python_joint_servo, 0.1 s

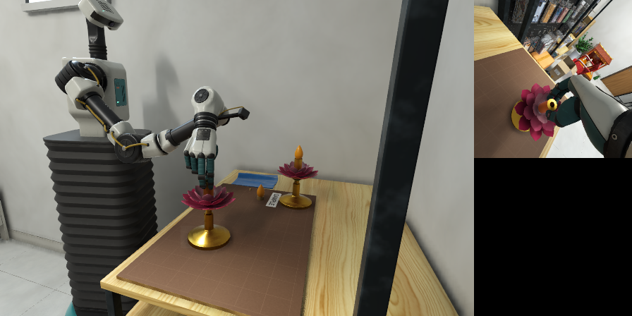R joints 43 16 76 -26 -109 67, 524 -456 172, -1 0 -100, 4 -100 0, 18, tips 12 29 124, 24 63 126, 6 62 125, -10 43 56, -22 42 51. Torso joints 387. Base. Camera 645 -1087 407, -7 96 -26, 100 8 1
arm.servo_j([0.753, 0.284, 1.330, -0.451, -1.906, 1.162])
arm.gripper.move(0.018)
arm.move_thumb(0.012, 0.029, 0.124)
arm.move_index(0.024, 0.063, 0.126)
arm.move_middle(0.006, 0.062, 0.125)
arm.move_ring(-0.010, 0.043, 0.056)
arm.move_little(-0.022, 0.042, 0.051)
torso.move(0.387)
base.move(0.000, 0.000, 0.000)

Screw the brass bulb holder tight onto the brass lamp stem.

arm.servo_j([0.739, 0.289, 1.360, -0.432, -1.892, 1.132])
arm.gripper.move(0.004)
arm.move_thumb(0.014, 0.031, 0.123)
arm.move_index(0.023, 0.060, 0.125)
arm.move_middle(0.006, 0.061, 0.125)
arm.move_little(-0.021, 0.041, 0.052)
